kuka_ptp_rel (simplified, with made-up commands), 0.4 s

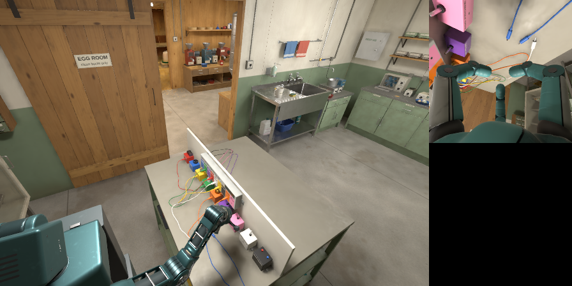R joints -106 49 86 7 -89 -148, -151 545 1029, -45 1 -89, -6 -100 3, 35, tips 0 -26 137, 22 13 136, -23 13 136. Torso joints 644. Base. Camera 384 205 1943, -71 42 -56, 49 87 3

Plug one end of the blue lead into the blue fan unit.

PTP_REL {A1 -5.93, A2 -0.74, A3 -5.27, A4 -7.81, A5 2.97, A6 -10.92}
GRIP(35.9)
